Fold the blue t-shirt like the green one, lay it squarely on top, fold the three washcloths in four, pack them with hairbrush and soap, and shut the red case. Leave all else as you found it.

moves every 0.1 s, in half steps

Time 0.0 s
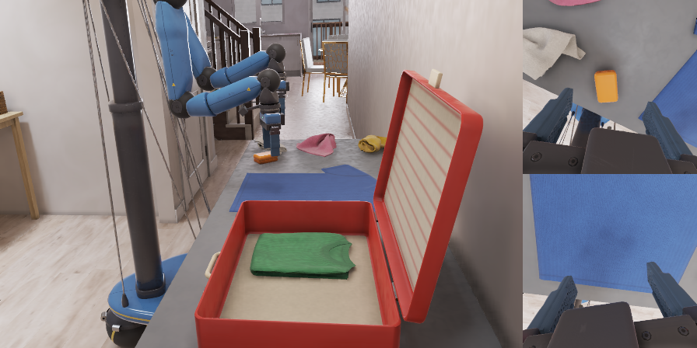C519 R504609628500600500522500402094e431570651 L513594711500600500522500402094e444560741

hold
B499499501
B498496504
B495491509
B493487514
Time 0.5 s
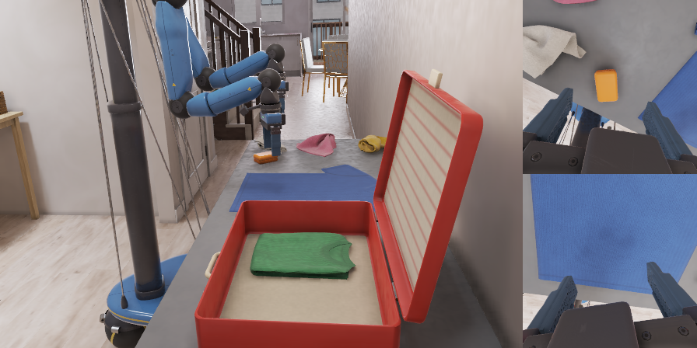C519 R505608627500600500524500403094e431570649 L513594711500600500524500403094e442560739

B490483518
B488479522
B486475526
B485472529
B484469532
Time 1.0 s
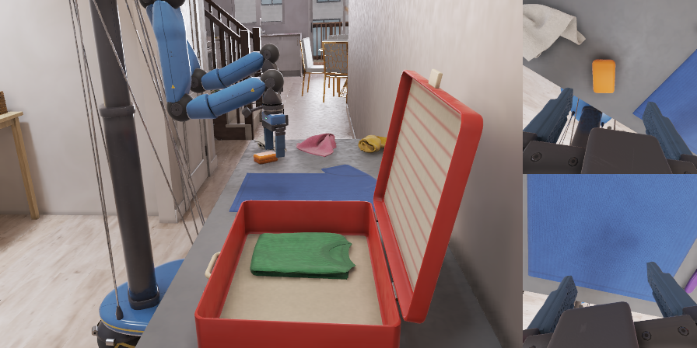C519 R507608623500600500533500406094e431570639 L507594707500600500533500406094e435560729

B482466535
B481464538
B480462540
B479460542
B478458544
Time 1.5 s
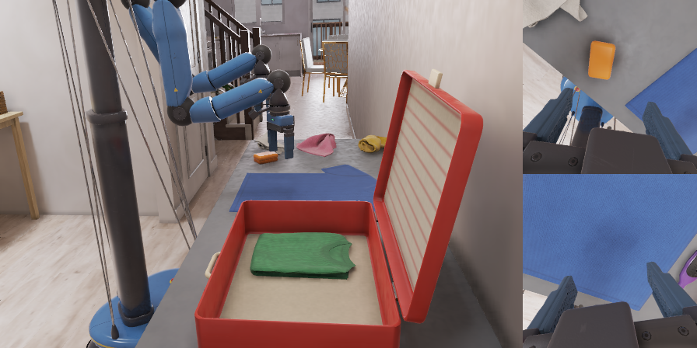C519 R513608617500600500547500412094e435570622 L499594700500600500547500412094e425560712

B478457545
B478457544
B478457544
B478458544
B478458544
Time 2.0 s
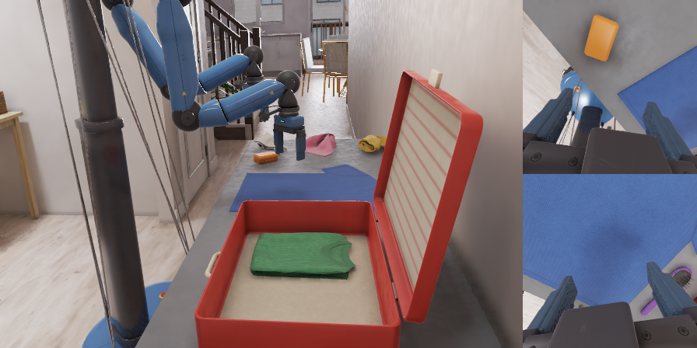C519 R520609612500600500562500421094e442570603 L492594691500600500562500421094e416560690

B478460542
B479461541
B481464538
B482466536
B483469533
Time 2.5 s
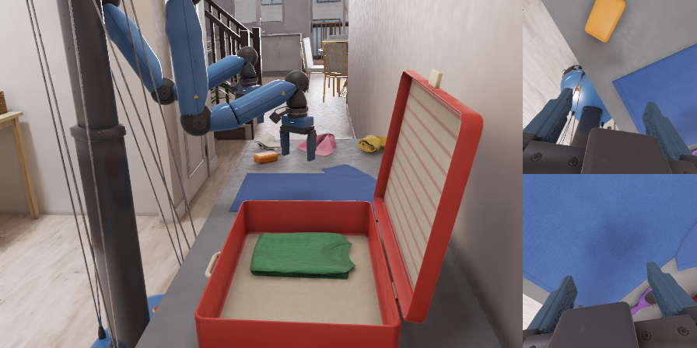C519 R526609608500600500573500432094e451570587 L486594682500600500573500432094e412560669

B485471530
B487475526
B489479522
B490483518
B492487514
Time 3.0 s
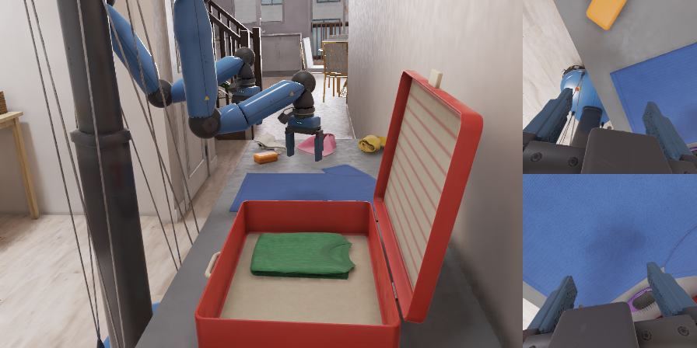C519 R530609606500600500579500438094e458570578 L484594676500600500579500438094e411560656

B495491510
B498496505
hold
hold
R507498517500506500460 L498502501500506500460
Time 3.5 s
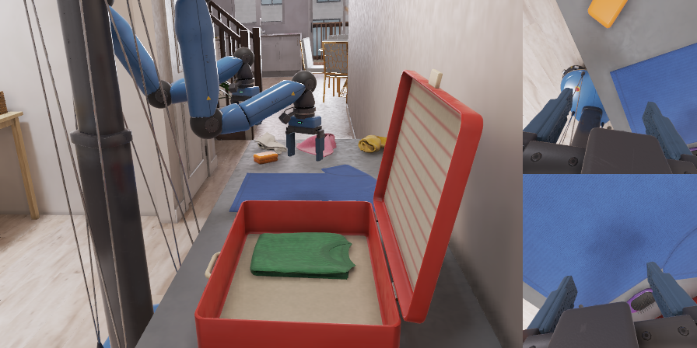C519 R531609607500600500579500439094e459570577 L484594676500600500579500439094e411560654

R518498531502512499460 L500504497500512500460
R529498546500518497460 L502508493500520500460
R538498559502524496460 L504510492500524500500
R541496566502528496464 L502510493500526500460
R540496568502528496500 L501510494500528500466
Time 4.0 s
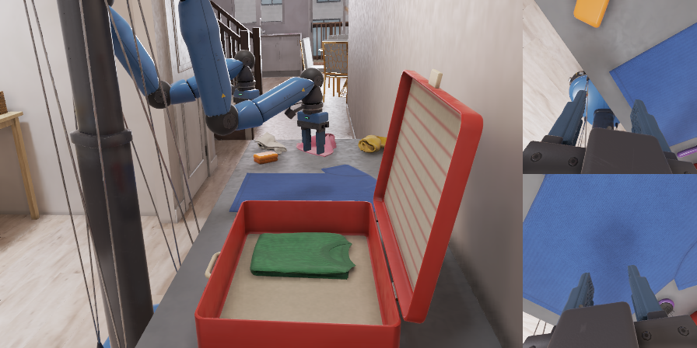C519 R540608622503600500564499423040e470569582 L484597674500600500564500424054e411561653

R539496566502526496500 L501510494500528500500
R539496566502526496500 L501510494500526500500
R540496565502526496500 L500510493500526500500
R539496563502526496500 L501508492500526500500
R540496565502526496500 L502508493500526500500
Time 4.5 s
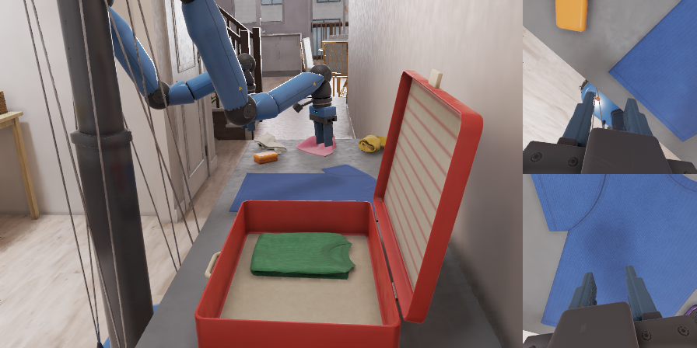C519 R551607640506600500542498410040e483565593 L485599673500600500543500409041e410561652

R539496566502526496500 L504510495500526500500
R539496566502526496500 L501510494500526500500
R540496565504528495500 L501510494500528500500
R539496563504528495500 L501510494500528500500
R537496564502526496500 L502508493499526498500
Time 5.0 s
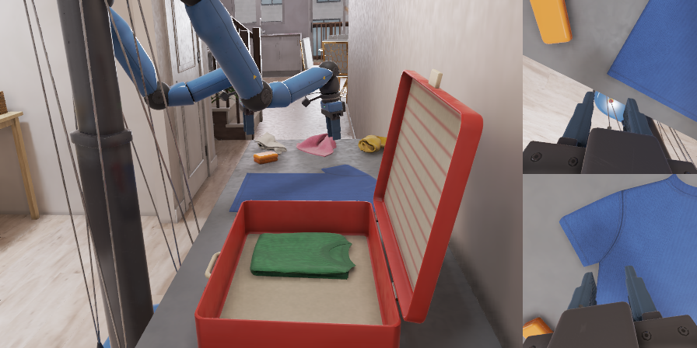C519 R563607658510599500517498401040e495557606 L485602671500600500517500401041e410561651

R539494566502526496500 L502508493499526498500
R540494565502526496500 L501510494500526500500
R540496565502526496500 L500510493500526500500
R536496563502524496500 L502510493500526500500
R530496550502520496500 L501508494500522500500
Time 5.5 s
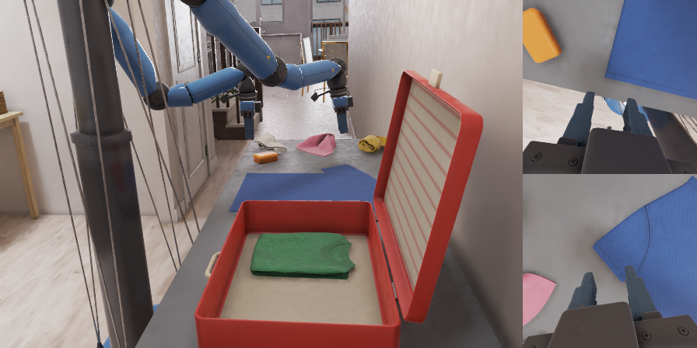C519 R573606676513599498492499400040e507541622 L486605669500600500492500400041e410561651

R522498536503514498500 L499504496500514500500
R510498517502508499500 L500502497500508500500
hold
hold
hold
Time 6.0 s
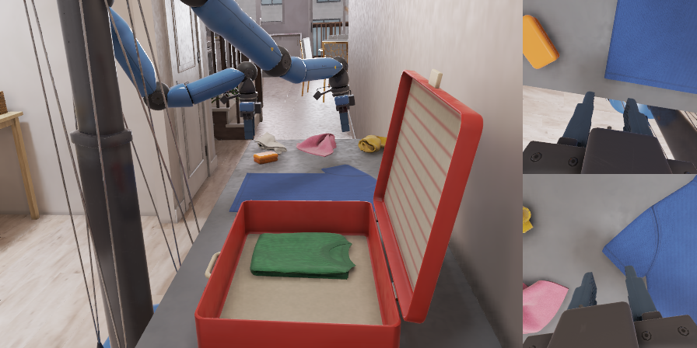C519 R576606680514599498487500401040e510534626 L486606669500600500487500401041e410561651

hold
hold
R500502500 L500502500
R500512500e500512500 L499512498e500514500
R500526500e500530500 L499526498e500530500
R500540500e500540500 L500540500e500540500
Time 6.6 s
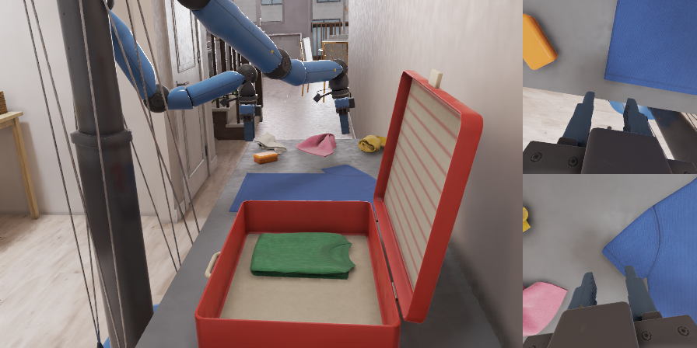C519 R575609680514599498487500401040e511538626 L486609669500600500487500401041e410565650

R500550500e501540502 L500548500e500542500
R500550500e501538502 L500550500e497542500
R500542500e500538500 L500544500e500540500
R500538500e500540500 L500538500e500540500
R500540500e500542500 L500540500e500542500
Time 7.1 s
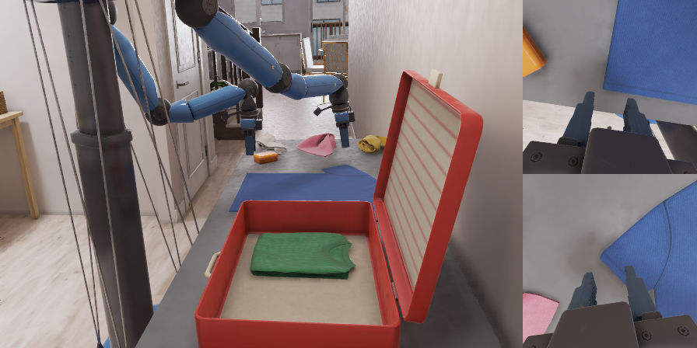C519 R576622680514599498487500401040e511548627 L486622669500600500487500401041e409576650

R500542500e500544500 L499542498e500544500
R500542500e500544500 L500542500e500542500
R500542500e499542498 L500542500e500542500
R499540498e499542498 L498540501e500542500
R499532498e499544498 L497534500e500540500
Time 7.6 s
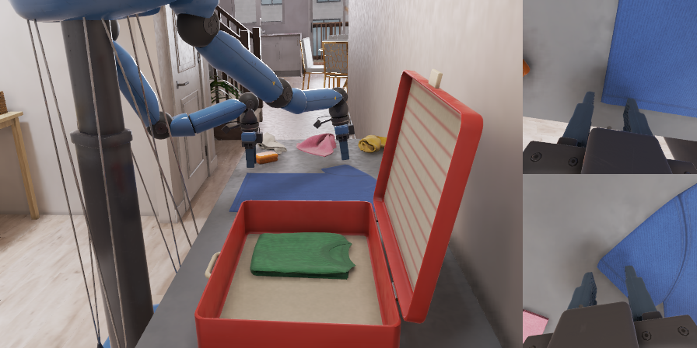C519 R576634680514599498487500401040e511561627 L486634669500600500487500401041e409588650

R500520500e498540497 L499520498e503534500
R500508500
L500500500
hold
hold
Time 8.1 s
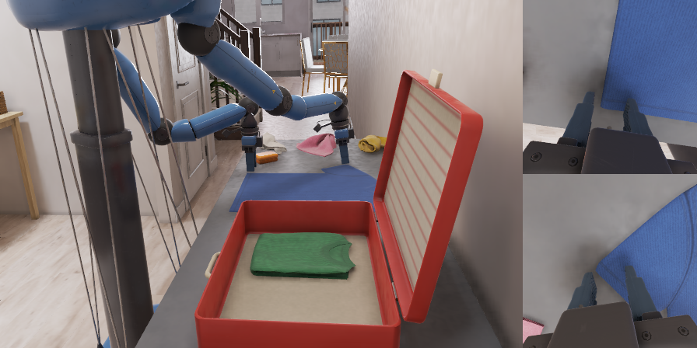C519 R576637680514599498487500401040e511566626 L486637669500600500487500401041e410593651

L500502500
R502506499 L500506500
R503510498 L502512499
R502512496 L500514497
R502512496 L499514498
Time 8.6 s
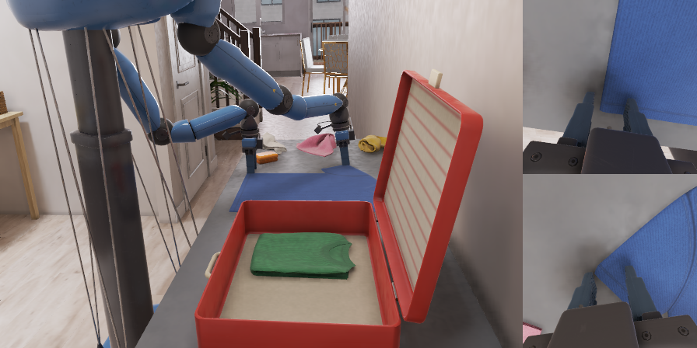C519 R576639679514599498487500401040e511565626 L486639669500600500487500401041e409593650

R502512496 L499514498
R503510498 L499512498500498500500
R502506499
L500502500
R500500500
hold
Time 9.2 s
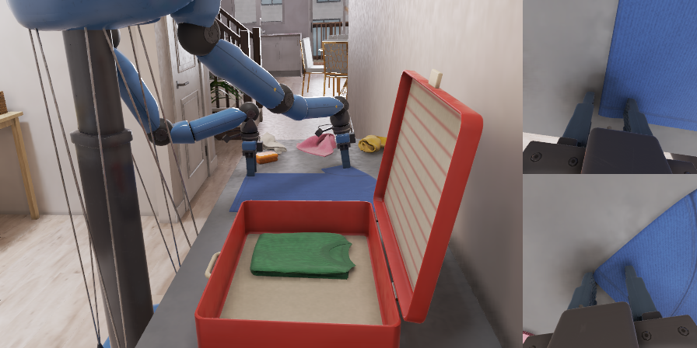C519 R577641679514599498487500401040e512564627 L486641668500600500488500401041e409593650

hold
R500502500 L500502500
R502504499 L500506500
R502506499 L500506500
L500506500
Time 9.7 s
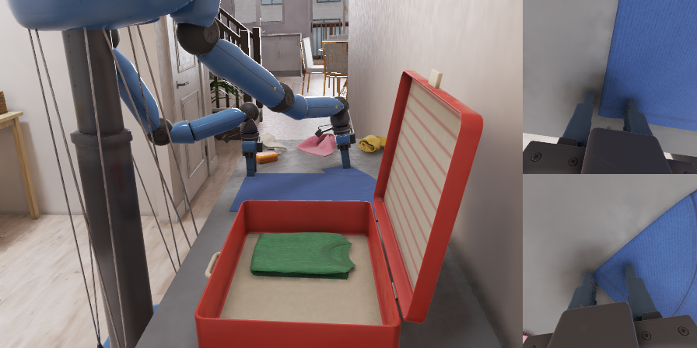C519 R577641679514599498487500401040e512563627 L486642668500600499488500401040e409593650

R500506500
hold
R500508500
hold
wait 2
R502508499501500502492 L500506500503500500492
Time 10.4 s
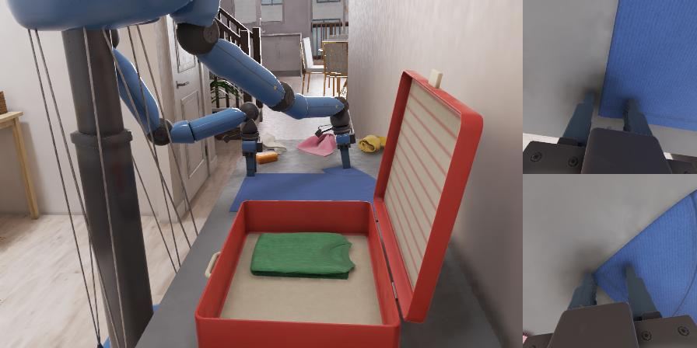C519 R577641679514599498487500401040e513562627 L486642668500600499488499401040e409593650

hold
L500506500500500500500
hold
L501506502500500500492
R500508500502500499492
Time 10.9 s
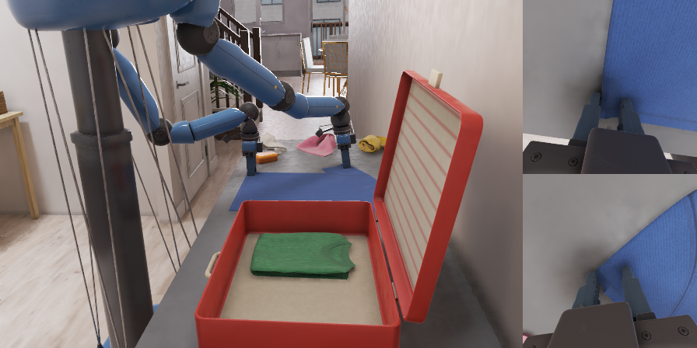C519 R577641678513599498487500401032e513562627 L486642668500600499488499401025e409593650

L500506503503500500492
R500508500500498500492
L498508501500500500492
R498508501500500500493
L500506503501500502496
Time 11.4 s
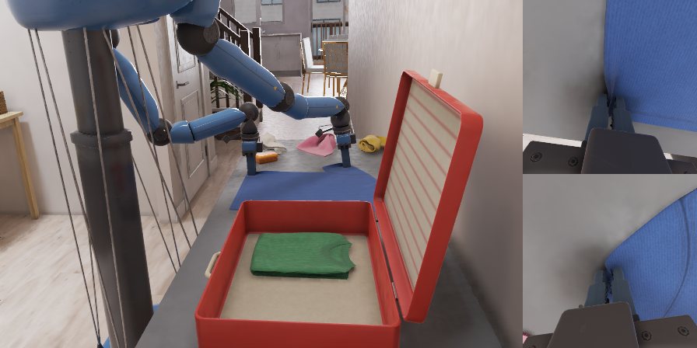C519 R577641678514599498488500401010e513563627 L486642668501600500488500401010e409593650

R500508500500500500496
R500510500 L498508501500500500497
R500510500500500500497
R500508500
hold
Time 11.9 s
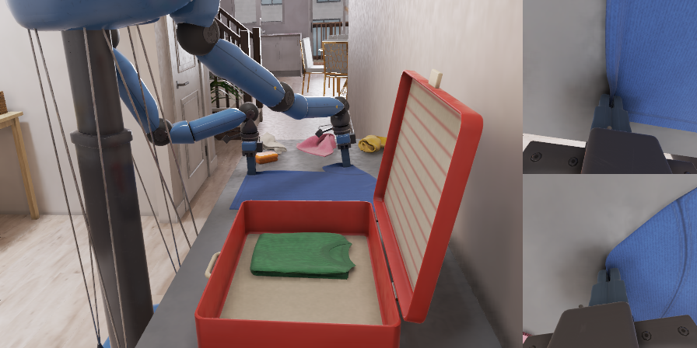C519 R577641679514599498488500401003e513563627 L486642668501600500488500401004e409593650

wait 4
R499510498
hold
hold
R499508498
hold
hold
R499510498
hold
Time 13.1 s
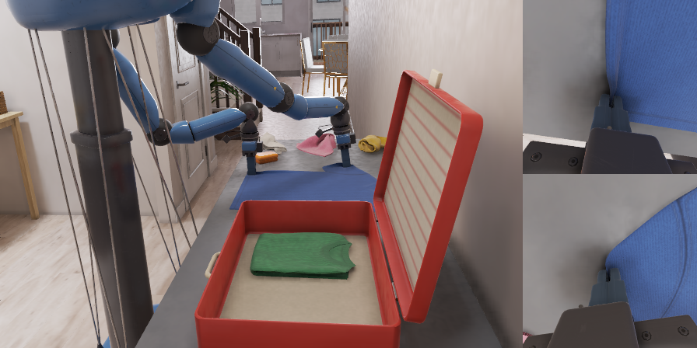C519 R577641679514599499488500401003e512563627 L486642668501600500488500401004e409593650

hold
R498496497501500502500 L498500501503500500500
R498480494503500500500 L499494498504500502500
R499458488507500500500 L499486496506500501500
R495444479509502498500 L498476494509500498500
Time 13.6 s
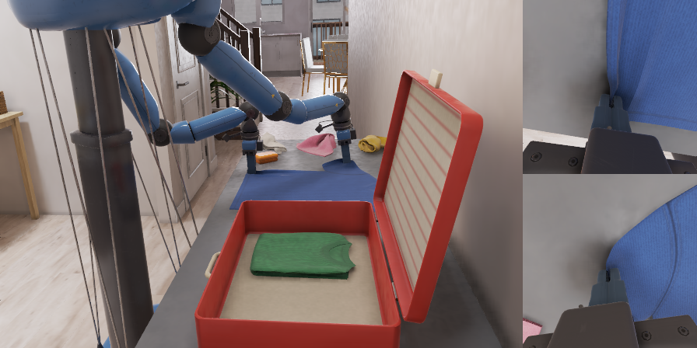C519 R577635677514599502488504401003e510569623 L486639668500600503488503401004e409593649

R493444470509502498500 L497476490509500498500
R493448468507500500500 L498478487508500501500
R494454462507500500500 L499480486508500501500
R496460454507500500500 L498482484507500500500
R495466449507500500500 L496486481506500498500
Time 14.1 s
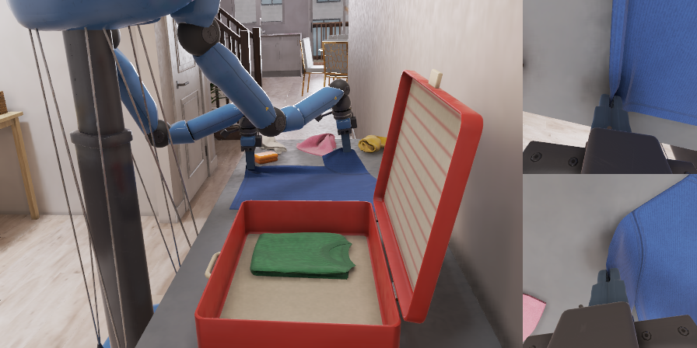C519 R575622666515598510487512402003e505579613 L485634664501599511488511401004e408593647

R492470446507500500500 L497486480506500498500
R491474444507500500500 L496488478507500500500
R491478444507500500500 L496490478507500500500
R492484442507500500500 L496494478507500500500
R492488439506500501500 L498494477506500501500
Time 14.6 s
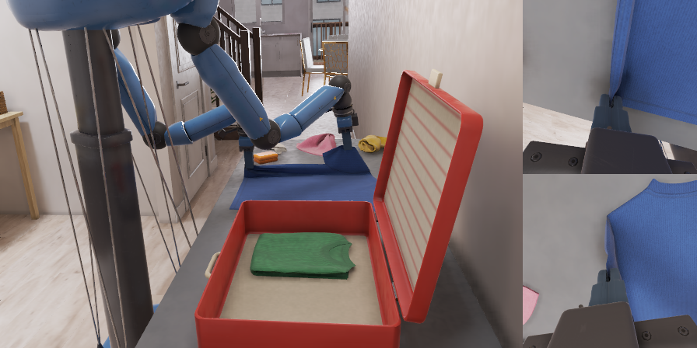C519 R573616650516597517488519403003e500587602 L485631658501598517488517402004e407594644

R492492439506500501500 L498496477506500501500
R492496442507500500500 L498498477506500498500
R491502440507500500500 L496500478506500498500
R491506437506500498500 L496500478507500500500
R492510439506502498500 L496502478507500500500
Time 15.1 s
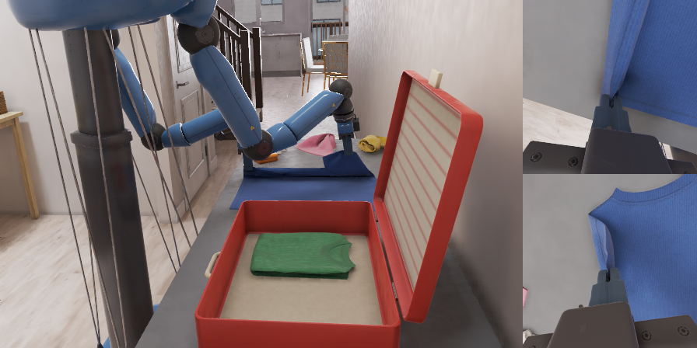C519 R570616633517596523488525404003e494592592 L484631651502597523488523403004e406595641

R493514440507502500500 L497504480506500498500
R493518443507500500500 L498504487
R492520449507500500500 L498502494
R495514469504500499500
L500500500
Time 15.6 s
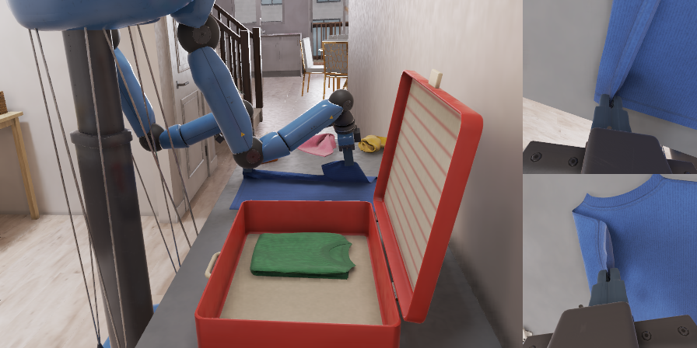C519 R569620621517594529488531406003e488596584 L484631649503597525488525404004e405595639

hold
hold
hold
hold
hold
R498504491502500499500 L499500496
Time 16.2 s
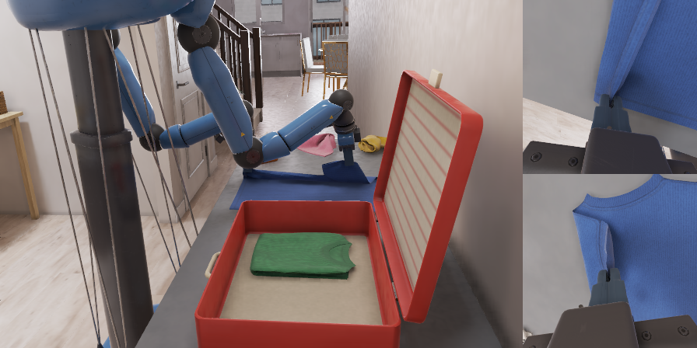C519 R569620621517594529488531406003e488596584 L484631649503597525488525404004e405595639

R498510484504500499500 L498504491498500501500
R498518477506500501500 L498508487494502502500
R496526471506500501500 L498508484493502500500
R496530471506500498500 L498510484493500500500
R497530475508500497500 L498512487493500500500
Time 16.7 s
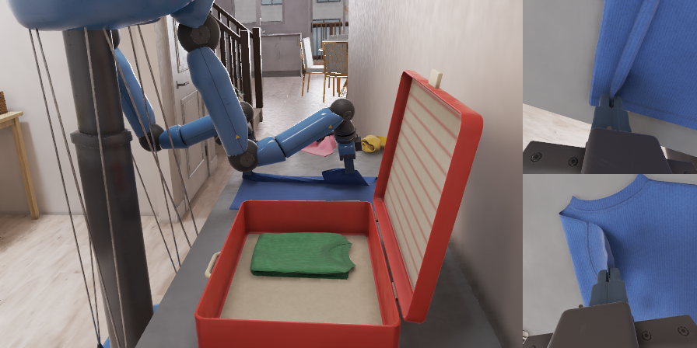C519 R568626614518593533488535407003e483597581 L483634645502598520487520403004e405595639

R496532478508500497500 L499512488493500500500
R499534481509500498500 L497512490496500501500
R498536484509500498500 L498514491496500501500
R498536487509500498500 L498516491496500501500
R497530490507500500500 L498514494
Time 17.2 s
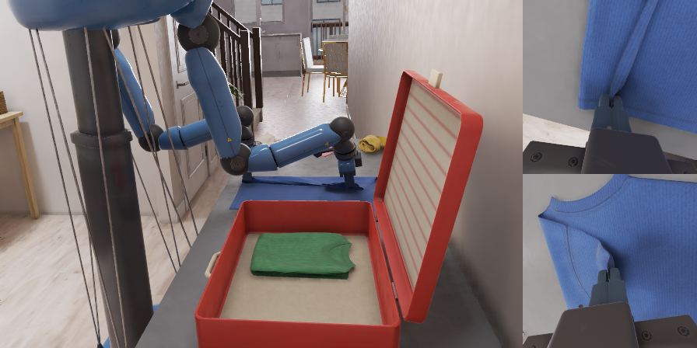C519 R567635609519589541489543411003e478599578 L483638643501599515487515402004e404595639

R498522494504500499500 L499510496497500500500
R500510497
hold
hold
hold
R498498494501500502533 L500498497500500500532
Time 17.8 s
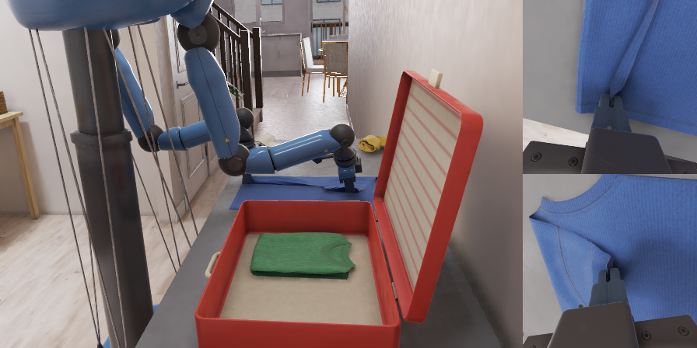C519 R567638608520588542489545411003e477599578 L483639642502599514487514402004e403595639

R497496490 L499494496497500500500
R497490482 L500488493493500498500
R497486480 L498486491490500497500
R497482480 L497484492490500497500
R498478484 L498484494490500497500
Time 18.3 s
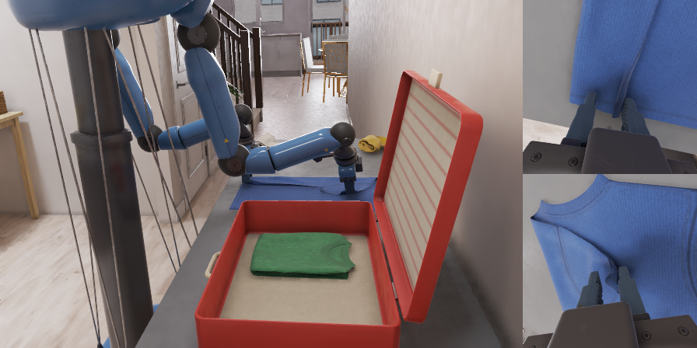C519 R567635604519588543489545412032e477599577 L482636640503600508487508401036e403596640

R498478487496500501500 L500482497491500494500
R496480488490500500500 L502482499492500493500
R494478492488500501500 L500482497492500493500
R494476492488500501500 L500480497494500495500
R492474493488500501500 L500478500494500495500
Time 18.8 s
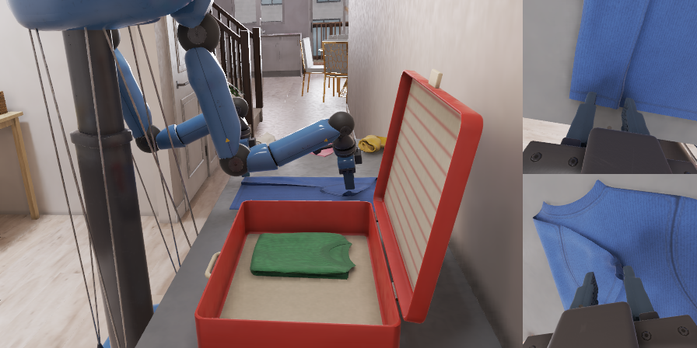C519 R565629601519592536488538408036e478599577 L483631639509600500488501401036e401596641

R491474494490500503500 L502478499492500493500
R493478498491500502500 L502482499494500495500
R496484498494500502500 L500488500496500498500
L500494500
hold
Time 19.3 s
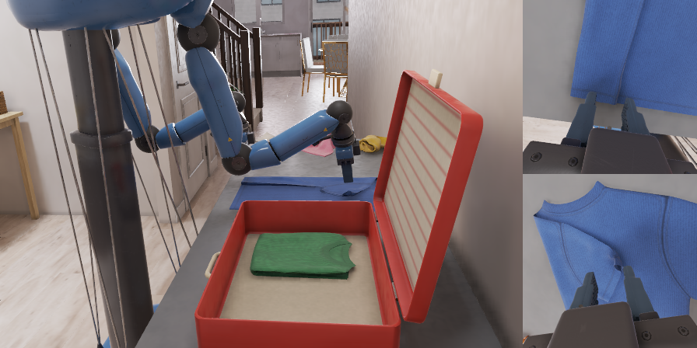C519 R564624600517594529488532406036e480598578 L483627639513599495487497401036e401596642

hold
L500498500
R497498502499498498504 L500498503499498498504
R485498513498492497500 L493498515499492498500
R470500527496484498500 L485500531502484499500
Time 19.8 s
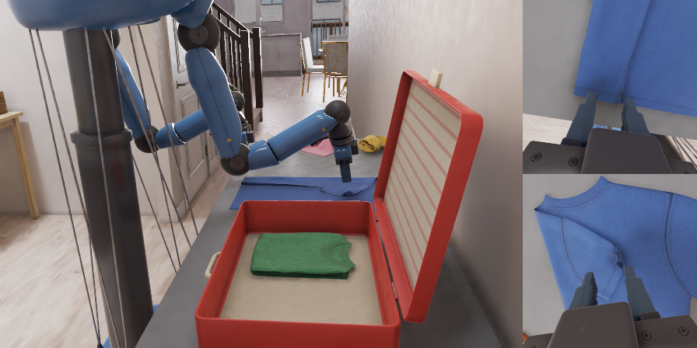C519 R562624602517594529492530405040e479598578 L482626641514599496492497400036e400597642

R455500543493476498500 L476500548503476500500
R446500558494470495500 L469498563500468500500
R439500562494466495500 L467498567502466499500
R438500561491464494500 L465498568502466499500
R438500561491464494500 L468496568502466499500
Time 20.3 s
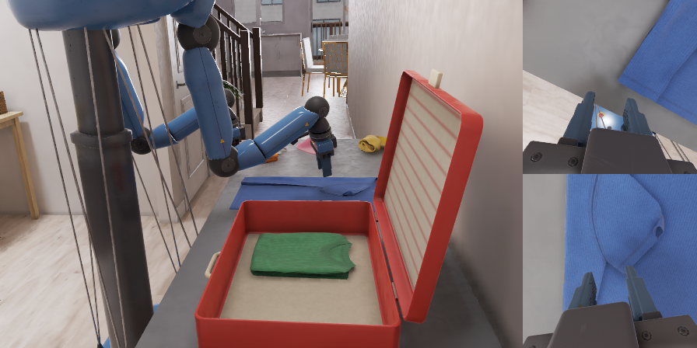C519 R546624618513596526523522405040e470600580 L473626659515599501523497403040e393598645

R438500561494466495500 L468498568503466500500
R439500559494466495500 L468498568503464500500
R439500559492466496500 L467498567502464499500
R439500562492466496500 L467498567502466499500
R439500562494466495500 L468498568501466502500
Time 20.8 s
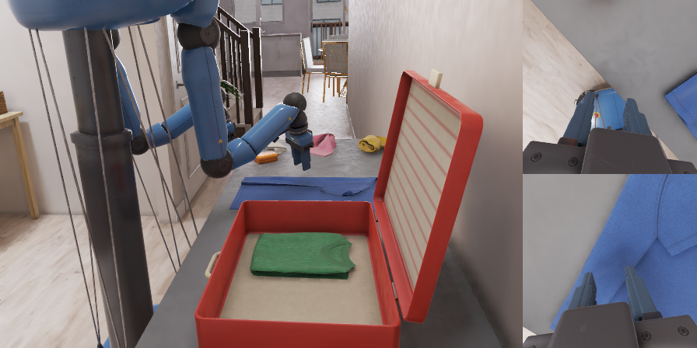C519 R529625635510597522554513417040e464600580 L465626678514599507554498416040e388599647

R439500559494466495500 L467498569501466502500
R439500559492466496500 L467498567503466500500
R439500559492466496500 L467496567502464499500
R439500559492466496500 L467496567502464499500
R439500562492464496500 L467498569503466500500
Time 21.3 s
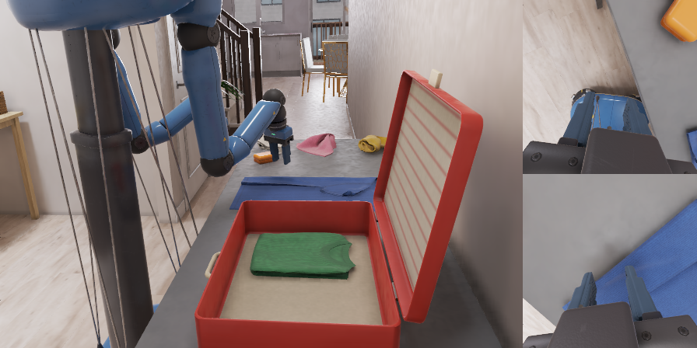C519 R512625652509598517579504439040e464600582 L455625697511599512579499439040e387599650

R442500560494466495500 L467498567503466500500
R453500547495474496500 L474498552502472499500
R467500532496482498500 L482498536502482499500
R482500516500490500500 L490498517503490500500
hold
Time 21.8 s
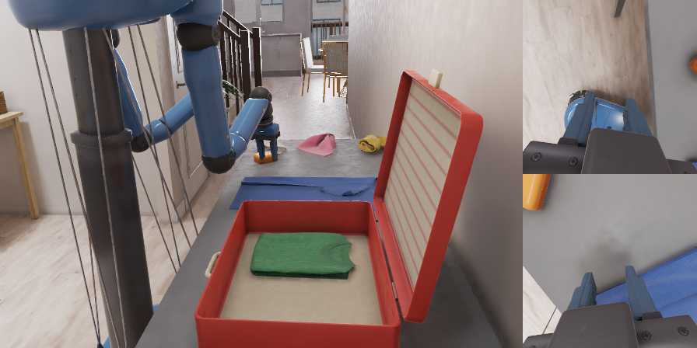C519 R502625661509598515589499454040e464600587 L450625708509598516589499455040e387599653

hold
R502498499500500500500
L500500500
B500501498
B500502493
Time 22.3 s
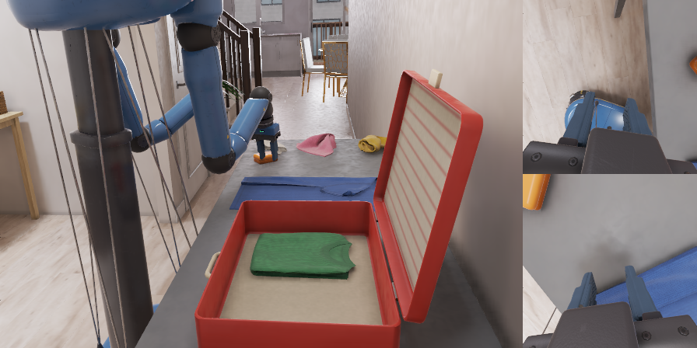C519 R503625661509598515589499454040e464600587 L450625708509598516589500454040e387599653

L500500500 B500504487
B500507482
B500509477
R498500501 B500511471
B501513466
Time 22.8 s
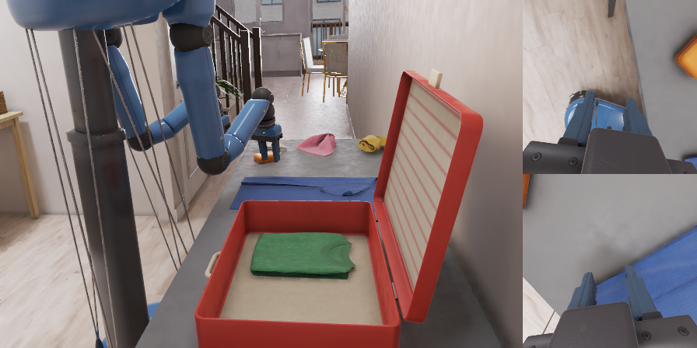C519 R505625655510598515584500446040e461600585 L457625706510598515584500446040e389599657

B501515462
B501516458
B501517453
B501519448
B501521444
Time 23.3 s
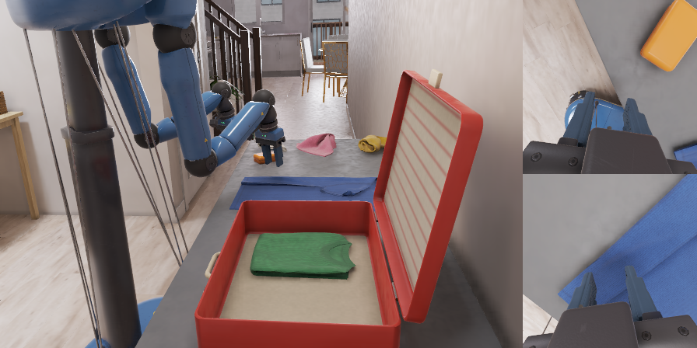C519 R507625642512598513573500432040e452600582 L469625701512598513573500432040e393599665

B501523441
B502524437
B502525434
B502526430
B502527428
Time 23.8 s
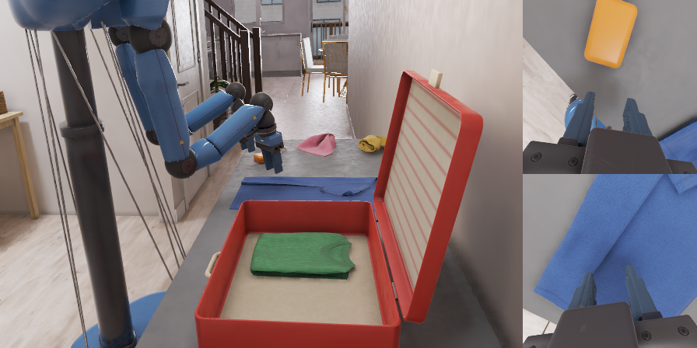C519 R506625624515598509553500415040e438600580 L485625691515598509554500416040e402599675

B502528425
B502529423
B502530421
B503530419
B503530418
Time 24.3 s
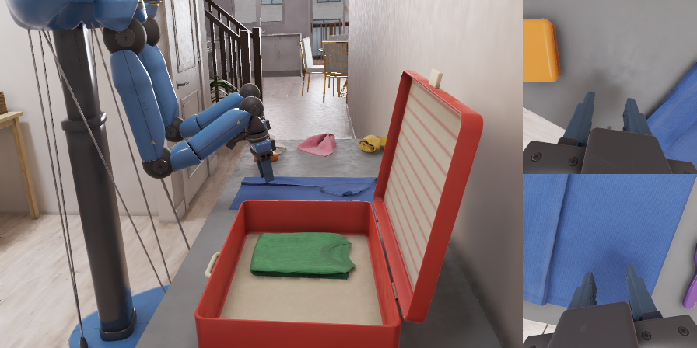C519 R499625604517598504525500403040e421600582 L499625674517598504525500403040e415599683

B503531417
B503532417
B503532416
B502531416
B502531417
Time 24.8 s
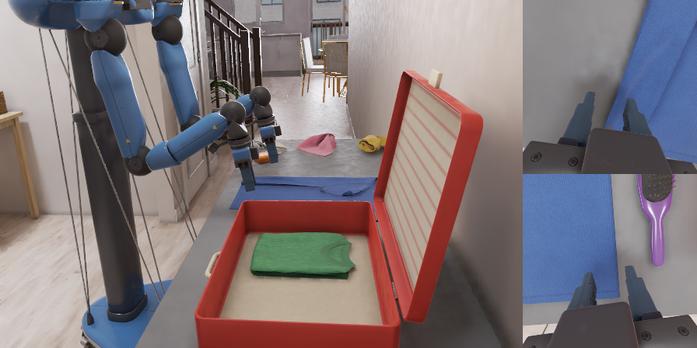C519 R486625585517598498493499400040e405600590 L508625652518598498493500400040e432599688

B503531418
B503530418
B503529420
B502529421
B502529424
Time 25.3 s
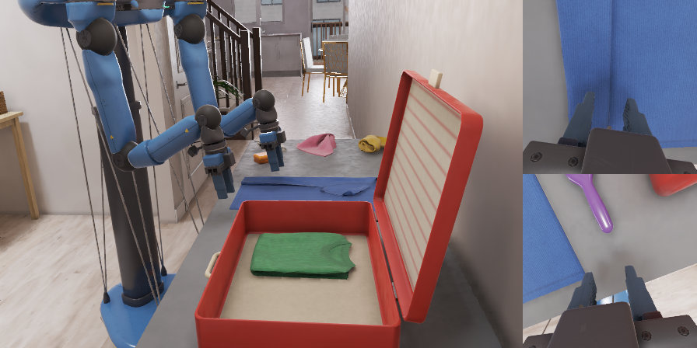C519 R468625572516598493462500407040e392600603 L510625629516598493462500407040e448599687

B502528427
B502527429
B502526431
B502524435
B501523438
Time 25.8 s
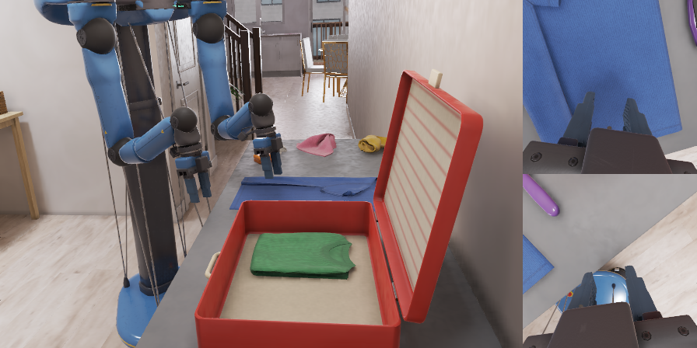C519 R450625566514598489439500421040e385600616 L505625610514598489439500421040e462599682

B501522442
B501520446
B501518450
B501517454
B501516459
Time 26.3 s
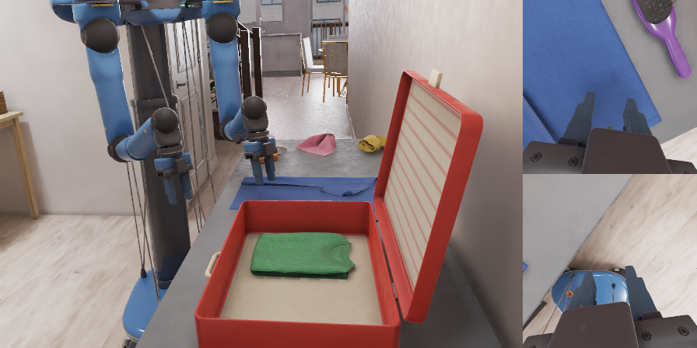C519 R436625565511598486424500434040e382600627 L499625597512598486425500434040e471599676

B501514464
B500512468
B500510473
B500508479
B500506484
